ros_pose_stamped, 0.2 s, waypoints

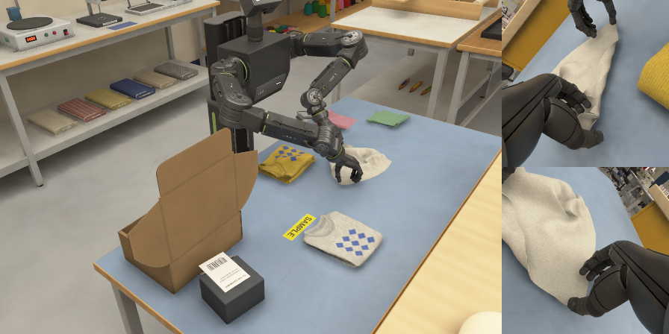R 603 -199 18, 0 1 -100, 57 82 0, 34, tips 13 16 105, 18 63 106, 3 63 105, -11 63 103, -24 65 92. L 454 -71 19, 0 1 -100, -100 9 0, 35, tips 13 -16 105, 18 -63 106, 3 -63 105, -11 -64 102, -23 -65 91. Base. Camera 1176 -1332 882, -56 63 -55, 76 64 -4
right_pose: {position: {x: 0.6035, y: -0.1987, z: 0.0184}, orientation: {x: -0.296, y: -0.955, z: -0.002, w: 0.001}}
right_gripper: {position: 0.0343}
right_thumb: {thumb_x: 0.0126, thumb_y: 0.0160, thumb_z: 0.1046}
right_index: {index_x: 0.0177, index_y: 0.0629, index_z: 0.1057}
right_middle: {middle_x: 0.0032, middle_y: 0.0628, middle_z: 0.1051}
right_ring: {ring_x: -0.0110, ring_y: 0.0633, ring_z: 0.1026}
right_little: {little_x: -0.0235, little_y: 0.0649, little_z: 0.0917}
left_pose: {position: {x: 0.4536, y: -0.0708, z: 0.0192}, orientation: {x: -0.676, y: 0.737, z: 0.003, w: 0.002}}
left_gripper: {position: 0.0349}
left_thumb: {thumb_x: 0.0129, thumb_y: -0.0156, thumb_z: 0.1049}
left_index: {index_x: 0.0176, index_y: -0.0630, index_z: 0.1056}
left_middle: {middle_x: 0.0033, middle_y: -0.0633, middle_z: 0.1054}
left_ring: {ring_x: -0.0105, ring_y: -0.0637, ring_z: 0.1020}
left_little: {little_x: -0.0235, little_y: -0.0654, little_z: 0.0914}
base: {forward: 0.0000, left: 0.0000, turn_left: 0.000}

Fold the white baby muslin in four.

right_pose: {position: {x: 0.6036, y: -0.1987, z: 0.0176}, orientation: {x: -0.296, y: -0.955, z: -0.002, w: 0.000}}
right_gripper: {position: 0.0337}
right_thumb: {thumb_x: 0.0126, thumb_y: 0.0155, thumb_z: 0.1044}
right_index: {index_x: 0.0177, index_y: 0.0630, index_z: 0.1057}
right_ring: {ring_x: -0.0110, ring_y: 0.0634, ring_z: 0.1026}
right_little: {little_x: -0.0235, little_y: 0.0651, little_z: 0.0917}
left_pose: {position: {x: 0.4535, y: -0.0708, z: 0.0190}, orientation: {x: -0.676, y: 0.737, z: 0.003, w: 0.002}}
left_gripper: {position: 0.0344}
left_thumb: {thumb_x: 0.0130, thumb_y: -0.0153, thumb_z: 0.1045}
left_index: {index_x: 0.0177, index_y: -0.0623, index_z: 0.1060}
left_middle: {middle_x: 0.0034, middle_y: -0.0634, middle_z: 0.1054}
left_ring: {ring_x: -0.0105, ring_y: -0.0638, ring_z: 0.1020}
left_little: {little_x: -0.0234, little_y: -0.0656, little_z: 0.0914}
